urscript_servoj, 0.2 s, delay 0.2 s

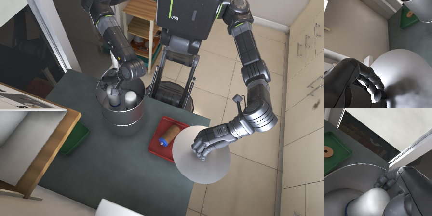R joints 108 16 -121 79 96 -103 152, 506 -178 265, 0 0 -100, -12 -99 0, 55, tips 15 11 124, 24 82 125, 6 81 125, -10 41 63, -22 40 56. L joints 78 29 -38 52 78 -81 -61, 661 254 362, 30 2 -95, -37 93 -9, 16, tips 13 -32 124, 21 -62 125, 4 -64 125, -12 -59 122, -28 -61 109. Torso joints 386. Base. Camera 925 129 1028, -48 -8 -87, -33 94 9
servoj([1.8906, 0.2767, -2.1034, 1.3786, 1.6748, -1.7929, 2.6568]) # right
rq_move(109) # right
set_thumb([0.015, 0.011, 0.124]) # right
set_index([0.024, 0.082, 0.125]) # right
set_middle([0.006, 0.081, 0.125]) # right
set_ring([-0.010, 0.041, 0.063]) # right
set_little([-0.022, 0.040, 0.056]) # right
servoj([1.3597, 0.5089, -0.6553, 0.9101, 1.3550, -1.4171, -1.0608]) # left
rq_move(212) # left
set_thumb([0.013, -0.032, 0.124]) # left
set_index([0.021, -0.062, 0.125]) # left
set_middle([0.004, -0.064, 0.125]) # left
set_ring([-0.012, -0.059, 0.122]) # left
set_little([-0.028, -0.061, 0.109]) # left
set_torso([0.386])
set_base([0.000, 0.000, 0.0000])

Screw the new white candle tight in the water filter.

servoj([2.0029, 0.4886, -2.1581, 1.8077, 1.2745, -1.4267, 2.1070]) # right
rq_move(106) # right
set_index([0.024, 0.081, 0.125]) # right
set_middle([0.006, 0.082, 0.125]) # right
set_ring([-0.010, 0.041, 0.065]) # right
set_little([-0.022, 0.040, 0.058]) # right
servoj([1.3592, 0.5068, -0.6563, 0.9077, 1.3539, -1.4147, -1.0622]) # left
rq_move(251) # left
set_thumb([0.015, -0.046, 0.119]) # left
set_index([0.021, -0.054, 0.122]) # left
set_middle([0.004, -0.058, 0.122]) # left
set_torso([0.387])
set_base([0.000, 0.000, -0.0002])
